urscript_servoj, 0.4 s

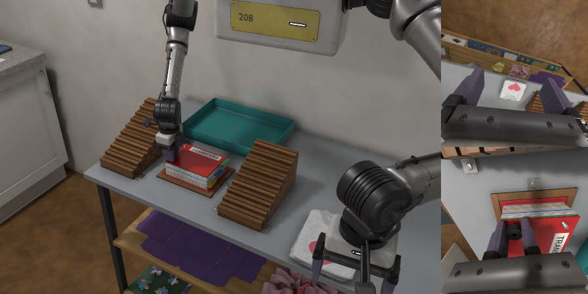R joints -56 27 -4 106 15 -48 105, -2 -354 82, 0 0 -100, -100 1 0, 24. L joints 50 45 -56 95 63 -95 41, 536 290 387, 0 0 -100, 0 -100 0, 94. Torso joints 653. Base. Camera 1016 275 943, -75 -33 -57, -40 92 0
servoj([-0.9701, 0.4747, -0.0752, 1.8498, 0.2693, -0.8355, 1.8351]) # right
rq_move(190) # right
servoj([0.8812, 0.7815, -0.9822, 1.6540, 1.1072, -1.6636, 0.7073]) # left
rq_move(0) # left
set_torso([0.653])
set_base([0.000, 0.000, 0.0000])

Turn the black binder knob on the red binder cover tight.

servoj([-0.9470, 0.1458, 0.2118, 1.8514, 0.3194, -0.9453, 2.2748]) # right
rq_move(206) # right
